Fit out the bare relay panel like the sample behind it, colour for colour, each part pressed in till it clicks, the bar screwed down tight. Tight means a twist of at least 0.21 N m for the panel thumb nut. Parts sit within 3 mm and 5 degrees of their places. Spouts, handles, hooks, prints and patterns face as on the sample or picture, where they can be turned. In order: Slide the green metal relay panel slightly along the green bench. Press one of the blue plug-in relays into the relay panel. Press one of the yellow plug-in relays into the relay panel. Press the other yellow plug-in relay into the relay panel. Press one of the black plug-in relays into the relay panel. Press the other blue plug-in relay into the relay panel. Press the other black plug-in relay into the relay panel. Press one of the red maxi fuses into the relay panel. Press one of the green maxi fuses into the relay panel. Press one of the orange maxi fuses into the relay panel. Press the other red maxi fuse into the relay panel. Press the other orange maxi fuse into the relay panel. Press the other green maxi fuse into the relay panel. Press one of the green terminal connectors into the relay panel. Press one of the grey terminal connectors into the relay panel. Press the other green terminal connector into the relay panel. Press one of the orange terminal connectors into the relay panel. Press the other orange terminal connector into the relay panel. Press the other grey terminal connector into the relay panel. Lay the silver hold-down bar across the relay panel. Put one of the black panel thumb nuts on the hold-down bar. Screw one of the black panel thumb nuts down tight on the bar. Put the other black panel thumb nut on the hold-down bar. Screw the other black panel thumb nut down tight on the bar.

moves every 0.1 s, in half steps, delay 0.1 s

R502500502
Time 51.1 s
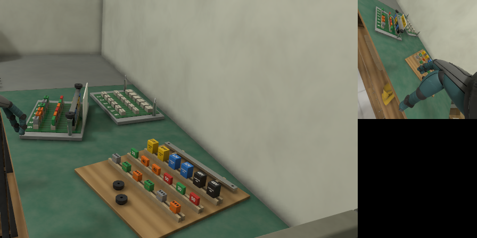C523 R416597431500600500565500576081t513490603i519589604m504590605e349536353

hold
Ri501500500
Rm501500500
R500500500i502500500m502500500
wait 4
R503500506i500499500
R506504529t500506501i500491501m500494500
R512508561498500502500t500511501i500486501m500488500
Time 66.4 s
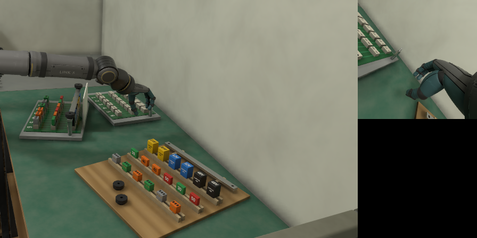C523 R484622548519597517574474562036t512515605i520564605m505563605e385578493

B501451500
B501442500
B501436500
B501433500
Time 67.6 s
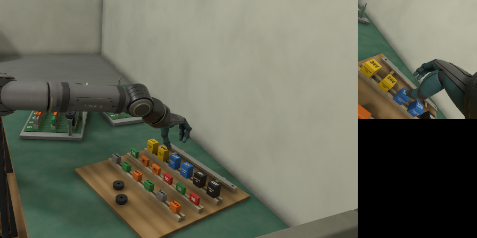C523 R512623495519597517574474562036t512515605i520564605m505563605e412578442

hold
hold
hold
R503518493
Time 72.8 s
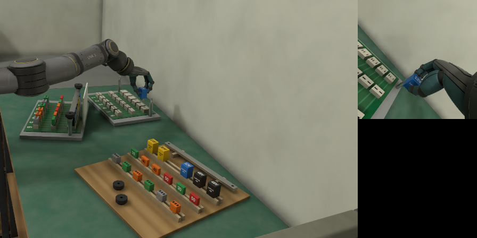C523 R480618580521597514581474553018t512524604i521555605m506555605e414584488

hold
hold
R497470496e497476496
R492442491t502512497i498495499m499495498e494450491
R475414478e492420469
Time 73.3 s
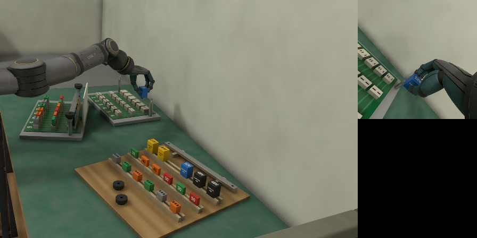C523 R480614579522597514581474552018t512524604i520555605m506555605e414581487

R456406462e492410447
R438412445e491414422
R428422434
R421430428
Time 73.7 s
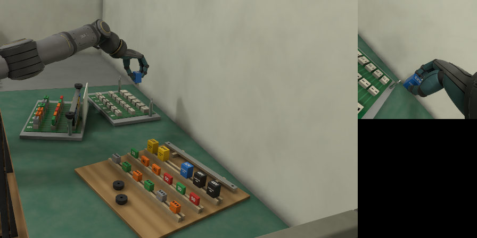C523 R472599572522596515581473552018t513524605i519556605m505555605e412567476

R417434426
R414436425
R414438425500500502500e465454413
R414438425e461462416
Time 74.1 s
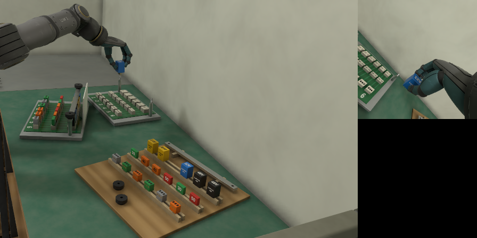C523 R457588559522596515581473552018t513524605i519556605m505555605e408556460

R414438425e460470420
R414442423e458476420
R414454425e459484422
R429484436e467496433
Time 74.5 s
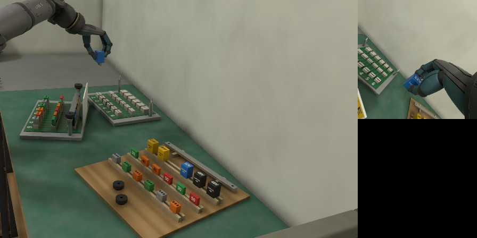C523 R443579546522596515581473552018t513524605i519556605m505555605e401552446

R446512451t500511497e478504447
R468522473
hold
hold
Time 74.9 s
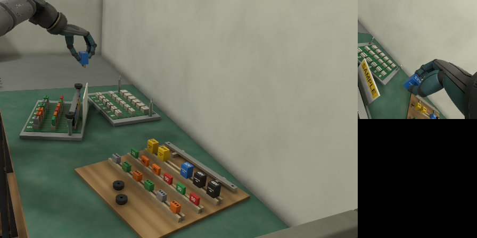C523 R435581540522596515581474552018t513524605i519555605m505555605e398552440

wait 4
R502500500
hold
hold
R502498500
R503490495
R506476489e483484495
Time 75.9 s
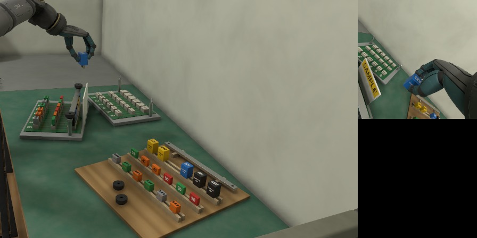C523 R436581540521597515581474552018t513524605i519555605m505555605e398552440

R507458482e466470492
R506442478500502500500t499511497i500494498e448454492
R504426477e434446496
R500418480e419436503
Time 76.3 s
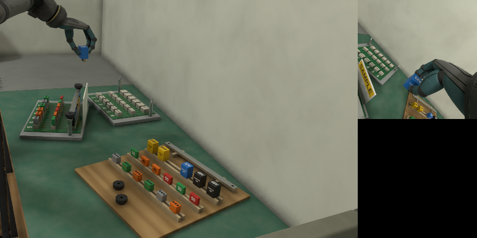C523 R437572537522597515581474552018t511524605i520555605m505555605e390546438

R494416489e407432516
R486424503500498500500e401430533
R484438521500496500500e398432552
R487458539500492500500e400438572
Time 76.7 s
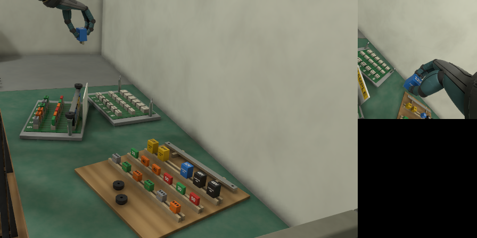C523 R435559536522597515581474552018t511524605i520555605m505555605e374534443

R494482556500492500500e406446591
R505510566500492500500e421460607
R518534570500494500500e440474613
R529554568500494500500t502511497e464486609
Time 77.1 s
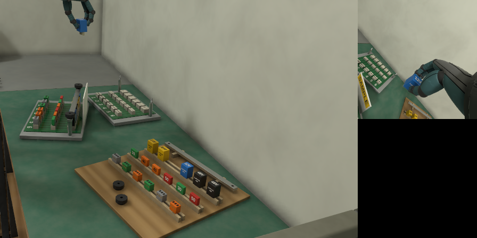C523 R434558547521597515578474556018t511524605i520555605m505555605e360527459

R538568560
R544576551
R549582542e520510574
R555584534e531514565
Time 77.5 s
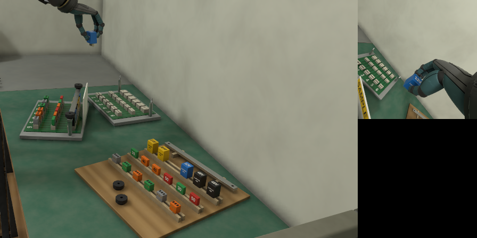C523 R441570557521597515577474558018t511524605i520555605m505555605e359526475

R562594527502504502500e544518559
R567602520502506502500e551522555
R567604510502508500500e553526551
R562594502500508500500
